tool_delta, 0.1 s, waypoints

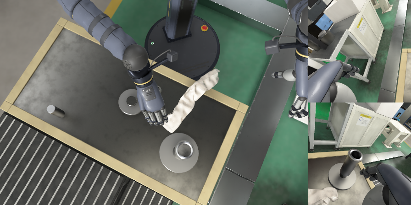R 24 826 194, 16 99 4, 27 -1 -96, 96, tips 15 -12 123, 21 106 124, 4 106 125, -13 107 122, -28 104 102. L 356 638 179, 0 100 0, -31 0 95, 96, tips 15 12 123, 21 -106 124, 4 -106 125, -13 -107 122, -28 -104 102. Camera 1093, 1 97 24, 100 -1 0

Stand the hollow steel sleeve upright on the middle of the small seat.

R522615523497512503500t500500500i500500500r500500500 L500499501500500500500
